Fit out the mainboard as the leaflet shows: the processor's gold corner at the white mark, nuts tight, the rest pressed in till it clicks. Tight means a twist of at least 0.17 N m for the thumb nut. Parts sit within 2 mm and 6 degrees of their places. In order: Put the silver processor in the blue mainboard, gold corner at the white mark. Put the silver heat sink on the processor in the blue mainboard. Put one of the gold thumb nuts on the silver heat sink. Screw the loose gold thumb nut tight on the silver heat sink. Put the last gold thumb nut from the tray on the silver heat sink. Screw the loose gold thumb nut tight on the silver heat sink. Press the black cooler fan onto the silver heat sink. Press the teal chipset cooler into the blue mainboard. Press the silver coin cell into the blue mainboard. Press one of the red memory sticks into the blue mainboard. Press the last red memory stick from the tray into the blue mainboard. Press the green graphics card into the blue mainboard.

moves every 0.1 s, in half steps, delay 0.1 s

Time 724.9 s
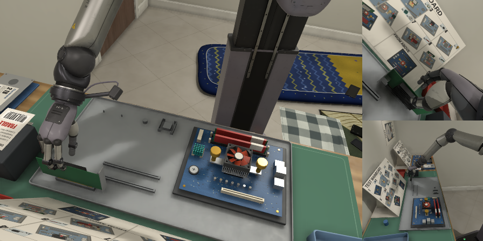C547 R448620330495598481475481405029t513518605i520560605m505560606r492534555e490531402

R502520501
R502532501
R502534501
R502530501
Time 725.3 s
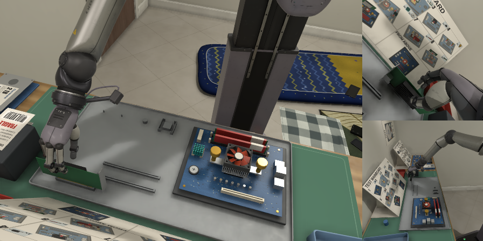C547 R448624330495598481475481405029t513518605i520560605m505560606r492534555e490534401

R502524501
R503514502
R503508502
hold
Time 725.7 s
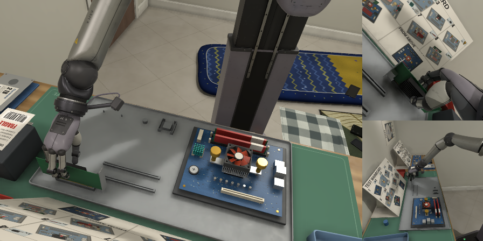C547 R448628330495598481475481405029t513518605i520560605m505560606r492534555e490538400

hold
R502498501
Rt500505500i500496500m500495500
Rt500506500m500494500
Rt500506500i500496500
